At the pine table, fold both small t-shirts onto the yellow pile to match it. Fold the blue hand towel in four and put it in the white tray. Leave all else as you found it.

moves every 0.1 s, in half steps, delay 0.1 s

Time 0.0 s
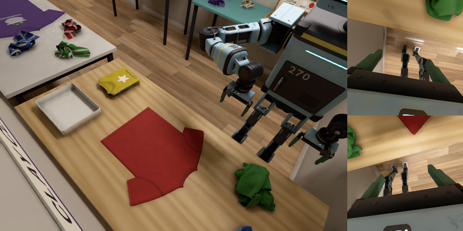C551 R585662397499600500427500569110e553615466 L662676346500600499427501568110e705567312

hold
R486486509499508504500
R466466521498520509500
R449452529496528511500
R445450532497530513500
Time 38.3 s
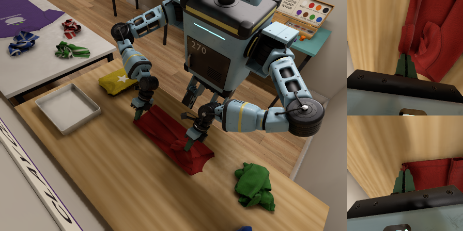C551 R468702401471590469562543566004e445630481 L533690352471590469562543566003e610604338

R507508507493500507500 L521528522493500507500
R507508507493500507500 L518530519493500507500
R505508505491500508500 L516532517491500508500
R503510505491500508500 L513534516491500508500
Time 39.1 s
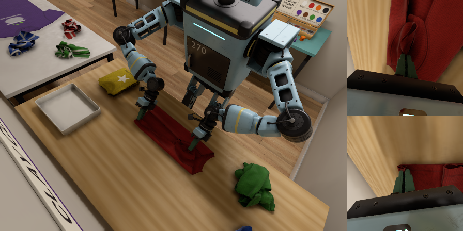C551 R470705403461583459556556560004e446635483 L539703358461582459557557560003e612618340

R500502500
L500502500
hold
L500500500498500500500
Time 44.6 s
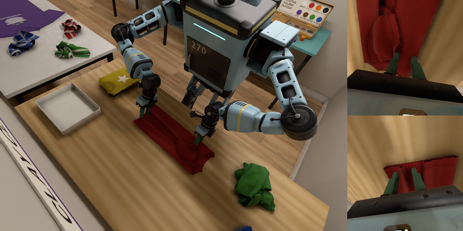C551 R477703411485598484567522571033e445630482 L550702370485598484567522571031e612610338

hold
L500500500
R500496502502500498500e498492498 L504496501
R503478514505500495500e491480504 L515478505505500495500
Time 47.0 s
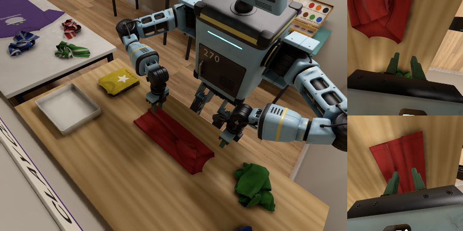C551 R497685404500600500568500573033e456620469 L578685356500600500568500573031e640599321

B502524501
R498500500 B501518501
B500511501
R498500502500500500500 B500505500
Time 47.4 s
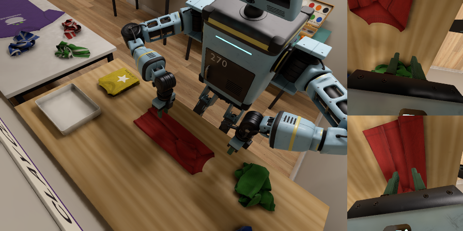C551 R503685398500600500568500574033e462620463 L585686350500600500568500574031e646599315

R498500502
hold
hold
hold
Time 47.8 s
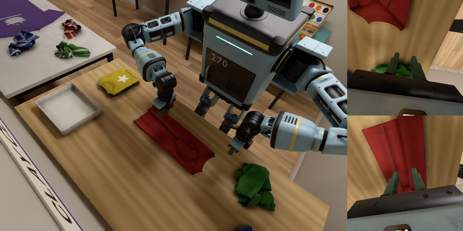C551 R503685398500600500568500574033e462620463 L584685350500600500568500574031e646599315

hold
R516502491498514500500 L489502494502514500500
R531504481496526499500 L477502488502526500503
R538504476494532499500 L471504486502532502500
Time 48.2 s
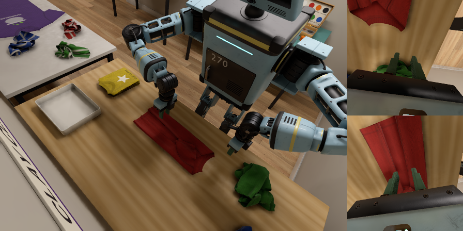C551 R506686396500600498574501567033e463621460 L582686349500600501574499567032e644598315

R536504476494532501500 L471504486504532501500
R538504476496532501500 L472504485504532501500
R536502476494532499500 L472502485502532502500
R536502476494532499500 L472502485502534502500
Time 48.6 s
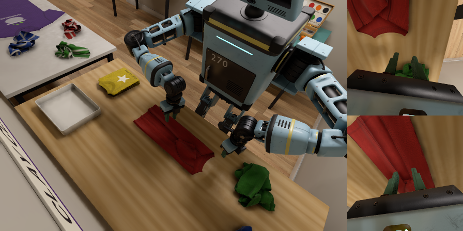C551 R514686391499600494588503547033e467625454 L576687346500600504588498547034e639598314

R536504476494532499500 L472504485502534500500e473492497
R538504476494532499500 L474504485502532500500e473492499
R536504478496532501500 L472504485504532501500e475496499
R536502476496532501500 L472504485504532501500
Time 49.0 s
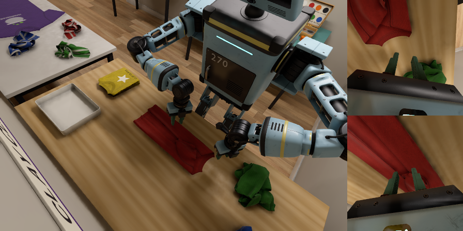C551 R522687386497600490597505524033e471629447 L570687343501600506597497524034e633597314

R536506476494532499500 L474504485502532502500
R536502476492532500500 L472500485502532502500
R536504478494532499500 L472504485502532500500
R536502476496532501500 L472504485502532500500
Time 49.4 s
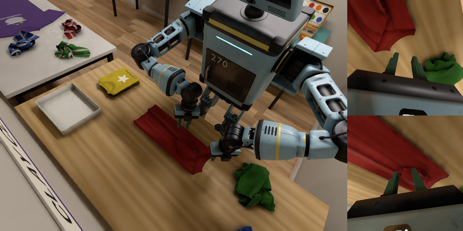C551 R530688381495599487600505500033e477634441 L565688339503600507600497500034e628597314

R536504476496532501500 L472504485504532501500
R536504478494532499500 L474504485504532501500
R536504478494532499503 L474504485502532502500e472500504
R536502478494532499500 L472504485502532502500
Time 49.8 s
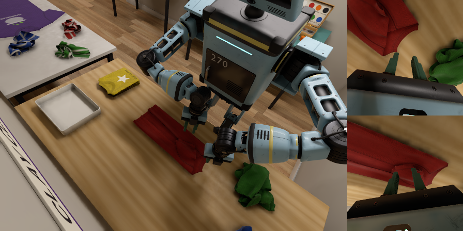C551 R537689376492598485597504476036e484638435 L559689336505599509597498476034e622598315

R536502476494532501500 L472502485502532502500
R536504476494532501500 L474504485504532499500
R536504476494532499500 L474502483502532502503
R534504479494532499500 L472504485502532502500
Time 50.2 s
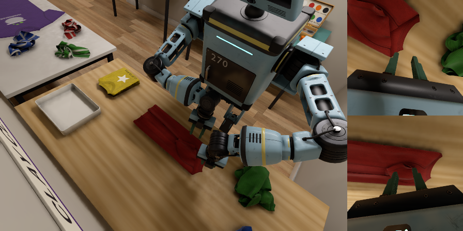C551 R546690370488598483587502451036e493641429 L552690332507599510587499451037e617600316

R536504478496532499500 L472504485502532500500
R536502478496532501500e541504473 L472504485502532500500e469504506
R536504478494530501500e537494470 L475506487502530502500e473504508
R534516477496518501500e533488471 L479516496502520502500e475510507
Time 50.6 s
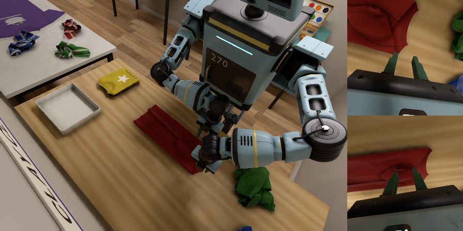C551 R553690366484597483575501434036e502642423 L547690330509599510575500434037e611601317

R534528475e532494477 L483528508
R534534475e537504482 L486536513
R534534475e540508486 L486536513
R534534475 L486534513
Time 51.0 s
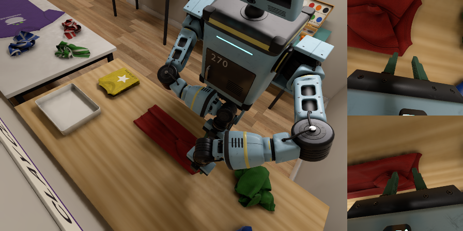C551 R560697361483597483573501432036e510642419 L544697332510599510573500431037e606605319

R532532477 L486532513
R520520488 L491520508
hold
R500500500
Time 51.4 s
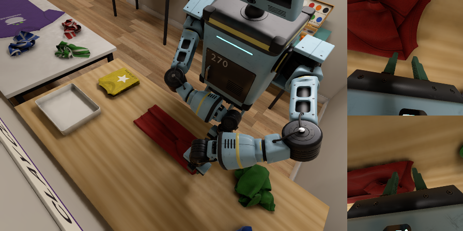C551 R564701358483597483573500432036e515643417 L542702333509599510573500432037e603608320

hold
R500502500 L500502500
R500510500 L498510502
R500518500500502500500 L495520505
R502520502 L493524507
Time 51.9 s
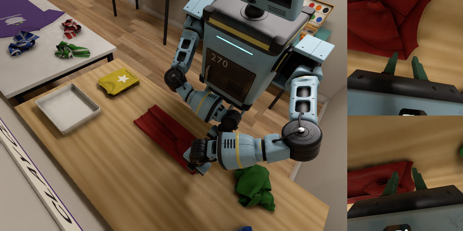C551 R564703358483597483573500432036e516644418 L542703334509599510573500432037e602610320

R502518502 L493522506
R500512502
L498504502
hold
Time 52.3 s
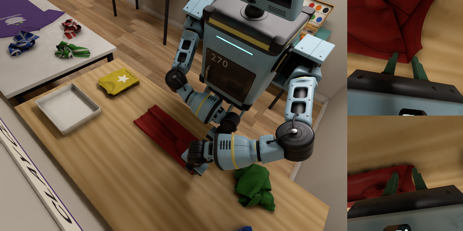C551 R565706358483597483573500431036e516645418 L541707335509599510573500432037e601612321

hold
R500506500 L500508500
R500512500 L500514500
R500516500 L500516500
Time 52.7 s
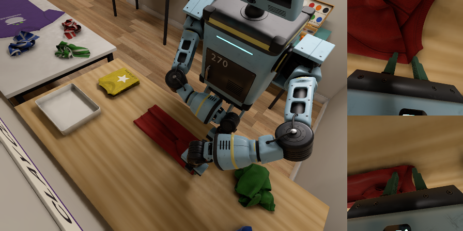C551 R565707358483597483573500431036e517645418 L541708335509599510573500431037e601613322

R502514500 L500514498
L500510500500500500497
R500506500500500500497 L502506500
R500506500500500500496
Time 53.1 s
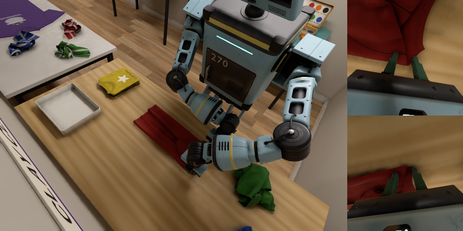C551 R565709358483597483573501431035e517646418 L541709335509599510573501431036e600614322

R500506500500500498510 L502506500500500498496
R500506498500500498503 L502506500500500498509
hold
hold
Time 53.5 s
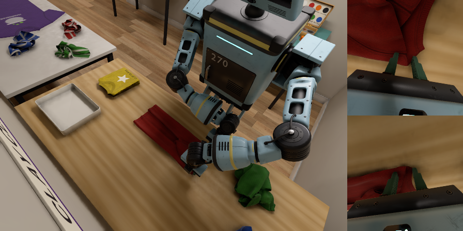C551 R565709358483597483573501432036e517646418 L540709335509599510573501431035e600614322

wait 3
R498504500498500498493 L500506502500500500494
R496504501498500498490 L498504502500500500490
R494504501 L498504502
R494504501500500500494 L498504502500498498495
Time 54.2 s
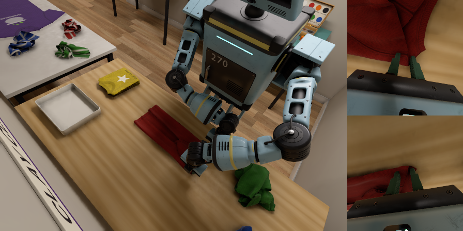C551 R565709358484597483573500432026e516646419 L540709335509599511573501431025e600614322

R493504504 L498504502
R495504503500500500495 L498504502500500498495
R493504504 L497504505
R495504503500500500496 L497504505500500498496
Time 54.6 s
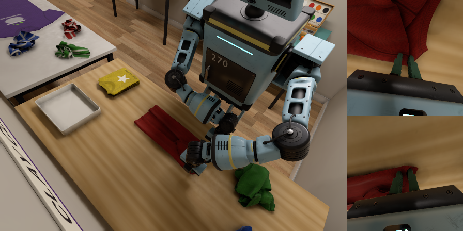C551 R564709359483597483573500432015e515646419 L539709336509599511573501432016e599614322

R493504504 L497504505
R493504504500500500494 L497504505500500500494
R493504506500500500494 L495504505500500500494
R493504506 L497506505
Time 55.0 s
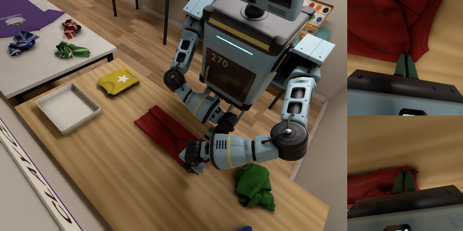C551 R563709360484597483573500432003e514646420 L538709337509599511573501432003e598614323

hold
hold
hold
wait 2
R493496504500500500500 L497496505498500498500e490490502
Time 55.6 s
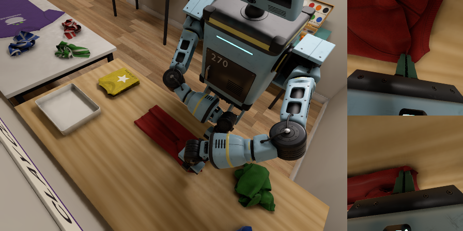C551 R562709360484597482573500432003e514646420 L538709337509599510573500432003e598614323

R489486508498500498500 L493486507
R489480508 L491478508498500498500
R491478508498500498500 L491476508499500496500
R491478506498502498500 L491476508499500496500
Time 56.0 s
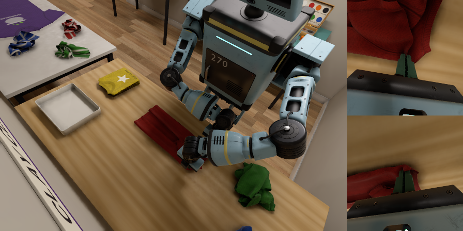C551 R560705362485597481573498432003e510646421 L536705339511599509573498432003e596611323

R491480506 L493480507
R495488505500500498500 L497488505
hold
hold
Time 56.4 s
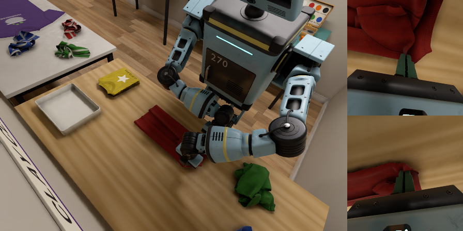C551 R559702363486597480573497432003e507645422 L535702340512599509573497432003e595610324

L500500498
L500500500498500500500
hold
hold
hold
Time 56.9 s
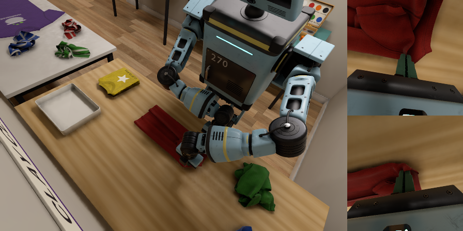C551 R559702363486597480573497432003e507645422 L535702340512599508573497432003e595610324

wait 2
R505510495502500502500 L505512495502500500500
R510520490 L510522490502500502500
R514526489503500504500 L514526487503500504500
R512524489503500504507 L512524487503500505507
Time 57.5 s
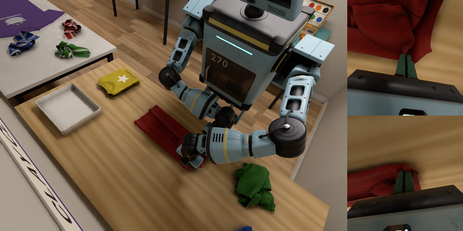C551 R561705362485597481573498432003e511646421 L537705338511599509573498432003e597612323

R511514492503500504500 L509516492505500503500
R507504493503500504511 L507504493503500504514
R507498494503500504500 L505498495503500504500
R505498495503500504510 L507500494503500504509
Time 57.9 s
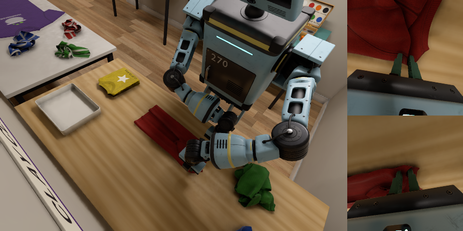C551 R563707360482597484573502432019e515645419 L539708337508599512573502432019e600613322

R507498494503500504500 L507500494503500504500e511494494
R505500493503500504509 L507498494503500504510
R507500494503500504500 L505498495505500503500
R505498495503500504500 L505498493505500503500
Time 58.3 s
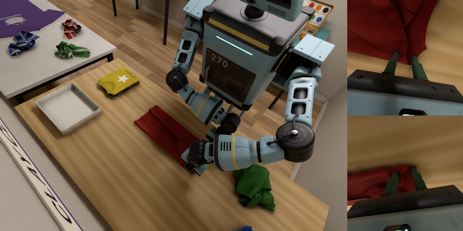C551 R564707358480597486573505432038e519645417 L540707336506599514573505432038e603613321

R505498497502500502500 L505500495
R502500498
hold
hold
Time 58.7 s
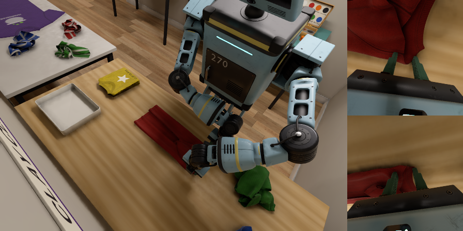C551 R565707358479597487573507432038e520644416 L541707335505599515573507432038e604613320

hold
hold
R500502502503500495500 L500502502495500503500
R498504502509500492500 L501502504489500508500
R498504502510500490500 L501502504487500509500
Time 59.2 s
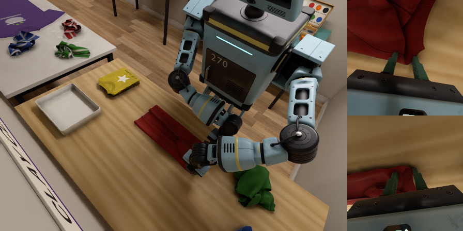C551 R564707358481598490573507432038e519645416 L541708335502599511573506432038e605612320

R500502502508500490500 L501502504489498508500
R500502502505502493500
hold
L500500502
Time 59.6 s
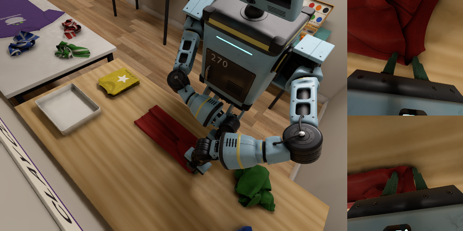C551 R565708358486599494573506432038e519645417 L541708336498600507573506432038e606611319

hold
hold
R500504500 L500504500
R500508500 L500510500
R500510500 L500512500
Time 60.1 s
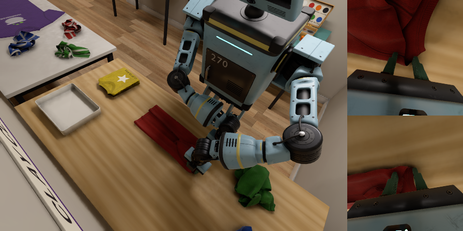C551 R565708358486599494573506432038e519645417 L541708336498600507573506432038e605612319

R500510500 L500512500
hold
hold
hold
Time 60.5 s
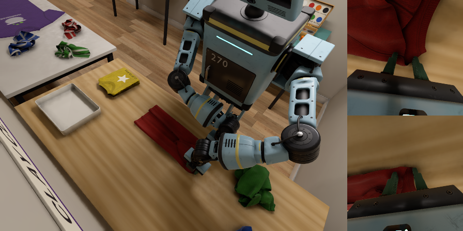C551 R565709359486599494573506432038e519645417 L541710336498600507573506432038e605612320

R498506500502500500494 L500506500500500500493
R498506500500500500490 L500506500500500500490
R496506501500500500500 L498506500
R496506501500500500495 L498506500500500500495
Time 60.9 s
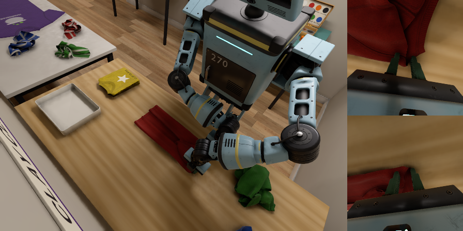C551 R565709359486599494573506432028e519645417 L541710336498600506573506432029e605613320

R496506501
R496506501500500500495 L500506500502500500495
L498506502
R496506501500500500495 L500506502500500500495
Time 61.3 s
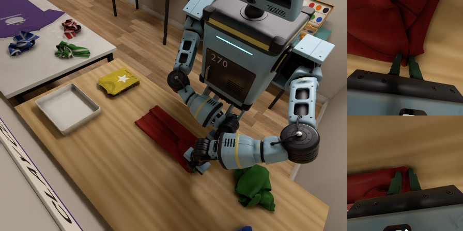C551 R564709359486599494573506432020e519645417 L540710336498600507573506432020e605613320

L498506502
R496506503500502500495 L500506500500500500495
R495506503 L500506500
R495506503500500500494 L500506500500500500494
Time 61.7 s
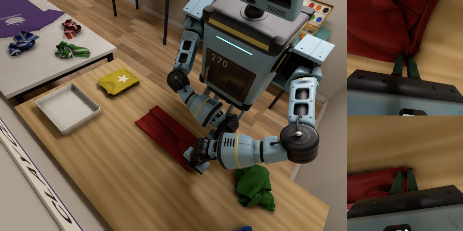C551 R564709359486599494573506432012e518646417 L540710337497600507573507432012e605613320

R495506503500500500494 L498506500500500498494
L498506500
hold
hold
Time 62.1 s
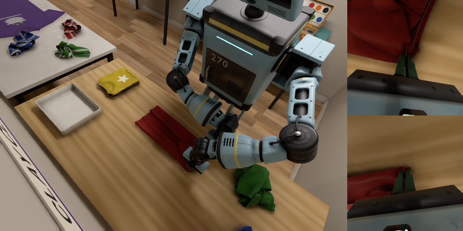C551 R564709360486599494573506432005e518646418 L540710337498600507573506432005e604613320

R496506501502500500490
hold
hold
hold
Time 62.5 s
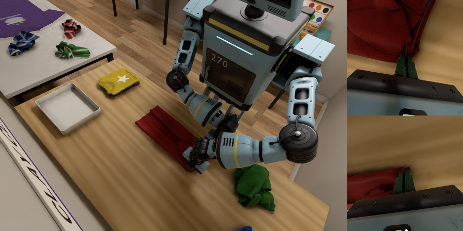C551 R564709360486599494573506432004e518646418 L540710337498600507573506432005e604613320

R493496506498500498500 L497496505500502498500
R489486508494500499500 L493486507499502494500
R487480509493500497500 L491478508496500493500e479480506
R491478508493500497500 L491474508496500493500
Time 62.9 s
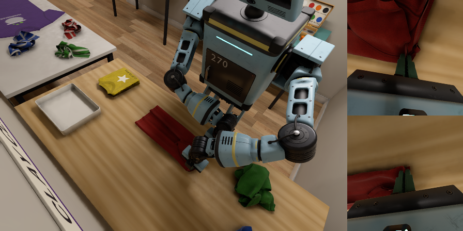C551 R562706361487599491573503432004e514646419 L538707338501600505573503432004e601611321

R493476507493500497500 L491476508498500492500
R493478507493500497500 L493478506498500492500
L495486503
R498496500 L498496502
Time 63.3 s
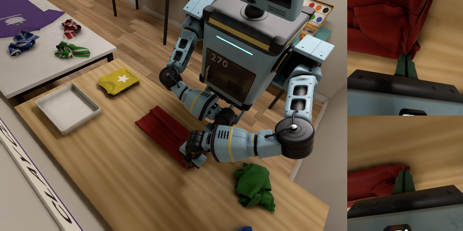C551 R560702362489598486573499432004e509645421 L537702340506600504573498432004e598608322

hold
hold
R488488513500500498500 L488488511500500498500
R476474523497500496500 L476474523498500498500
